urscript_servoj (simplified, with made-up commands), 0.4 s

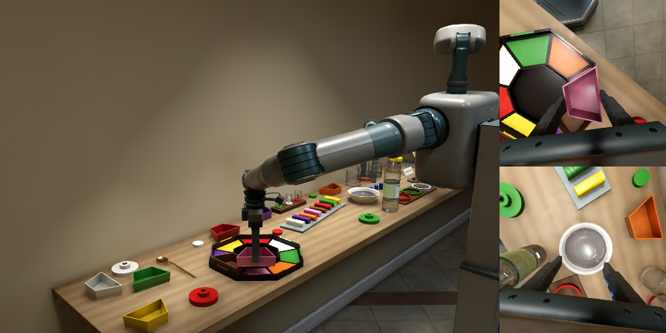R joints 49 53 -49 95 -113 98 -27, 597 -415 123, 0 0 -100, 86 -51 0, 94. L joints 71 79 -95 106 80 -69 74, 468 528 84, -1 0 -100, -70 71 0, 76. Torso joints 858. Base. Camera -525 1537 764, 69 -68 -26, -71 -71 -1
right: servoj([0.8636, 0.9278, -0.8610, 1.6632, -1.9638, 1.7077, -0.4736])
right: rq_move(67)
left: servoj([1.2474, 1.3725, -1.6660, 1.8510, 1.3876, -1.1957, 1.2985])
left: rq_move(104)
set_torso([0.858])
set_base([0.000, 0.000, 0.0000])

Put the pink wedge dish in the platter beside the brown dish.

left: servoj([1.2041, 1.3482, -1.6802, 1.8201, 1.3650, -1.1429, 1.3031])
left: rq_move(112)
set_base([0.000, 0.000, 0.0003])
